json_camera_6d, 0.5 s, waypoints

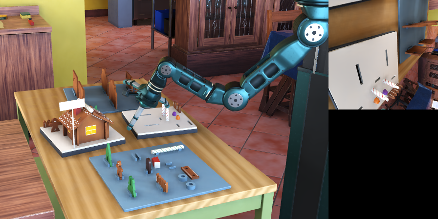R -95 -14 1888, -33 34 88, 39 -80 46, 148, tips 0 -108 136, 94 54 138, -95 55 137. Base. Camera 783, 2 -93 -36
{"arm": {"position": [-0.095, -0.014, 1.888], "rotation": [-0.860, -0.492, -0.134, 0.386, -0.800, 0.459], "gripper": 0.148, "thumb": [0.000, -0.108, 0.136], "index": [0.094, 0.054, 0.138], "middle": [-0.095, 0.055, 0.137]}, "base": [0.000, 0.000, 0.000]}

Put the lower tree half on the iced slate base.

{"arm": {"position": [-0.092, -0.027, 1.868], "rotation": [-0.871, -0.397, -0.290, 0.263, -0.875, 0.407], "gripper": 0.148, "thumb": [0.000, -0.091, 0.148], "index": [0.078, 0.045, 0.149], "middle": [-0.079, 0.046, 0.148]}, "base": [0.000, 0.000, 0.000]}
